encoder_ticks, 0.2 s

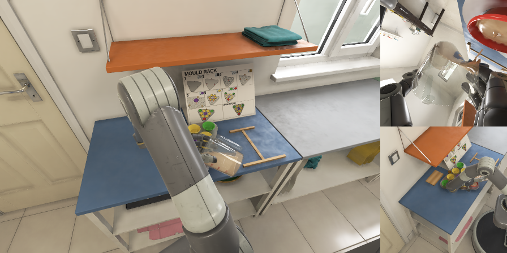R joints -9 34 -9 117 -92 131 -10, 339 -184 888, -70 -71 -7, 65 -59 -47, 106, tips 0 -64 176, 30 60 178, 0 66 178, -30 58 178. Torso joints 543. Base. Head -31 42. Camera 12 113 1419, 63 -38 -67, -52 -86 0
1946,2431,1951,3382,996,3542,1935,106,0,-64,176,30,60,178,0,66,178,-30,58,178,543,0,0,2048,1695,2528

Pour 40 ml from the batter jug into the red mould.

1945,2432,1950,3382,994,3544,1933,91,0,-33,174,30,40,177,0,46,178,-30,39,177,543,0,0,2048,1696,2528
